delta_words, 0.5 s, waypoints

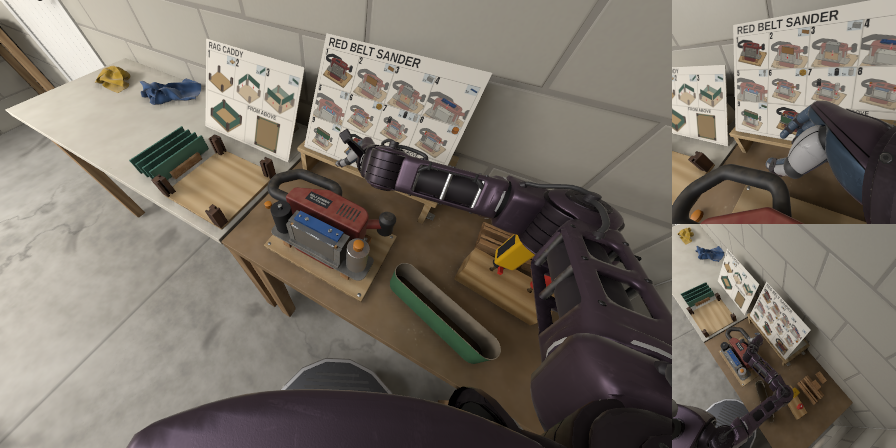R 20 410 472, -62 68 39, 54 0 84, 20, tips 13 16 104, 13 62 105, 6 37 62, -8 34 55, -18 32 50. Base. Head 2 56. Camera 633, 0 83 56, 100 0 0

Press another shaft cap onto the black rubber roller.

R left 1 tipaway 0 close 1t500500500m500500499r500500500l500500500 B489578445
